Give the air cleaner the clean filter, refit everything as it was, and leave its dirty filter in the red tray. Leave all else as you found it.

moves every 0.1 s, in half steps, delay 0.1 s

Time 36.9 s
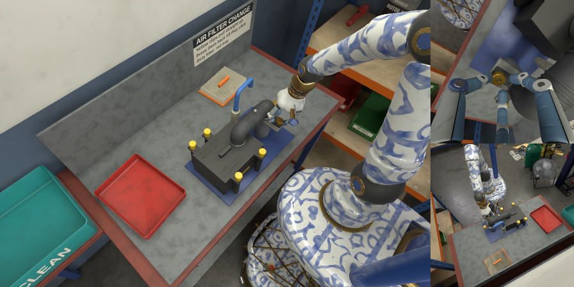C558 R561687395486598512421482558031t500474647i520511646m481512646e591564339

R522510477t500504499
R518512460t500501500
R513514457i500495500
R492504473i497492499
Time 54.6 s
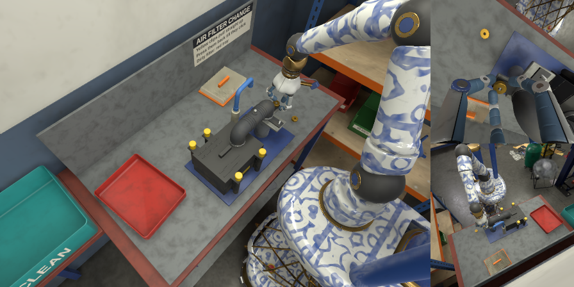C558 R561688409498600502431500427037t500473648i521511647m470499645e594572357

R466506528t500505498i498501499m505514501
R473500535t500507497i497502499m506499498
R498500528t500508497m506494497
R529500519t500504499m504493498
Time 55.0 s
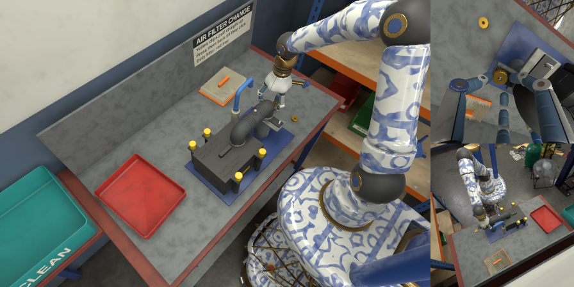C558 R555689414499600501432500427034t500476647i520511646m477517648e592575362

R546498515t500500501
R548498510t500499501i500495500
R529498489i498490499
R503498465
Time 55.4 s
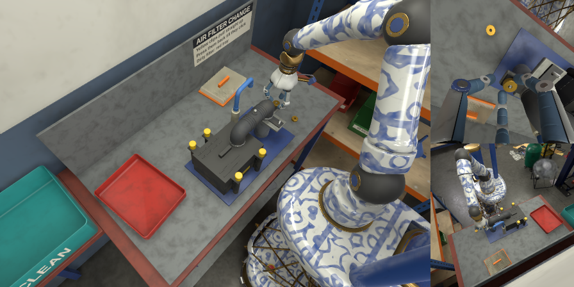C558 R563689416499600501431500427032t500477647i521514647m480512647e596574361

R490498452i499498500
R484500455m505502499
R477500481m510502498
R468500514m509501498
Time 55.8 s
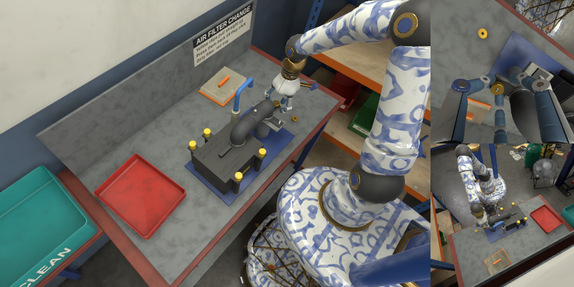C558 R561689408499600501432500427031t500477647i520511647m476511647e594572357

R464502532m503502500
R466502534
R494500527t500506498
R530498520m499500500
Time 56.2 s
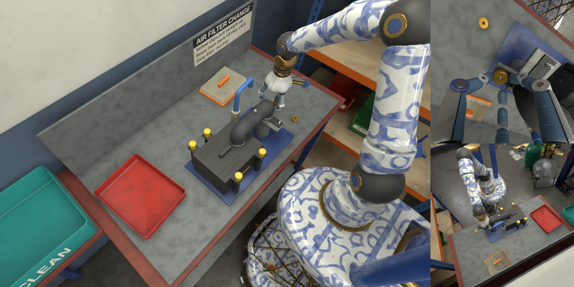C558 R554689414499600501432500427030t500476647i520511647m481512647e592575362

R546498515t500500499
R547500508t500499500i500496499
R529500489i498492498
R506498467i498493498
